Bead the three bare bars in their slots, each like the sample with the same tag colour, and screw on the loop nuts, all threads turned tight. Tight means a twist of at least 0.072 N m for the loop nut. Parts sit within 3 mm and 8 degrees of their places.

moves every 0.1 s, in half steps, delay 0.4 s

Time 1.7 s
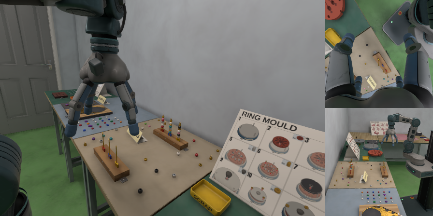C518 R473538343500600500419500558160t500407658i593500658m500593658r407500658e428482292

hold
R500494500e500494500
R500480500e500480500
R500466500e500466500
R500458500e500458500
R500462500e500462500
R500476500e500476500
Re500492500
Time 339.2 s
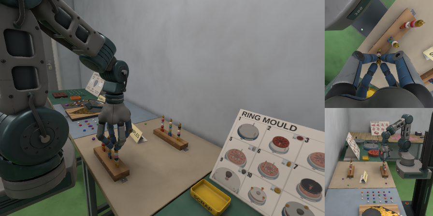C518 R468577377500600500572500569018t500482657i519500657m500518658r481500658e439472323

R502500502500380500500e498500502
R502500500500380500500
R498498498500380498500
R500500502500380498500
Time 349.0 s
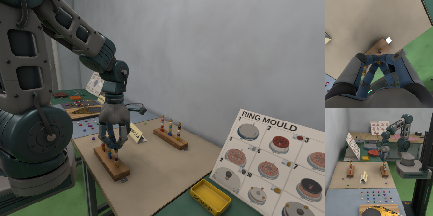C518 R468577377500600500425500434010t500486658i516500657m500515658r487500658e440472323

R498498500500620500500i487500494m500488494r513500493
R498498500500620500500
R498498500500620500500
R498498500500620502500
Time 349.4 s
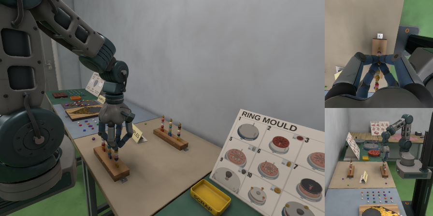C518 R468577377500600500401500512008t500486657i515500657m500513657r488500657e439472324

R498498500500620502500e488504505
R498498500500620500500
R498498500500620500500
R498500502502620502500
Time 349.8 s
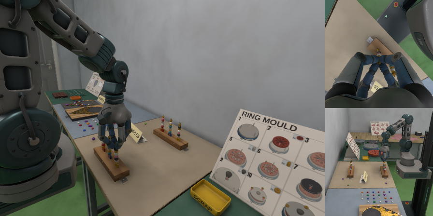C518 R468577377500600500447500585008t500486657i514500657m500513657r488500657e438472324

R498498502502620500500
R498498502500620500500
R498498502500620500500
R498498502502620500500e504498496
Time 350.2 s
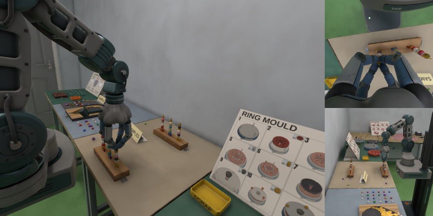C518 R468577377500600500532500595008t500486657i514500657m500513657r487500657e436473325

R498498502502620500500
R500498502500620502500
R498498502500620500500
R500498502502620500500
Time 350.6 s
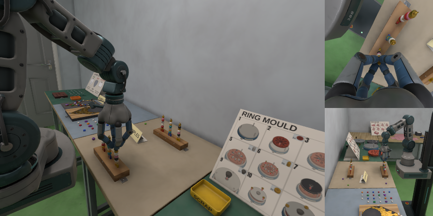C518 R468577376500600500594500535008t500487656i514500657m500513657r487500657e435473325

R500498502502620500500e504498496
R500498502500620500500
R500498502500620500500
R500498502500620500500
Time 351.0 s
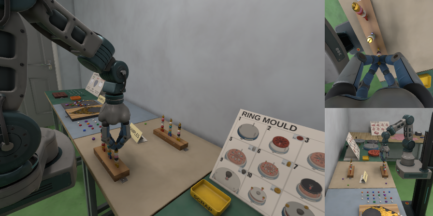C518 R468577376500600500586500449008t500487656i514500657m500514657r487500657e435473325

R500498502500612500500
R500498502500572500500
hold
hold
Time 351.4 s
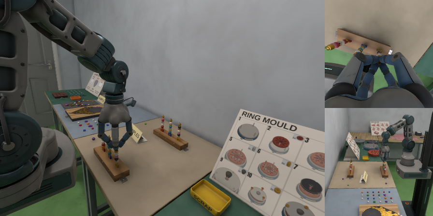C518 R468577377500600500515500401008t500487656i514500657m500514657r488500657e435473325

R500498500500500500500
hold
Rt500505497i490500494m500491495r510500494
Rt500502499i497500498m500497498r503500498
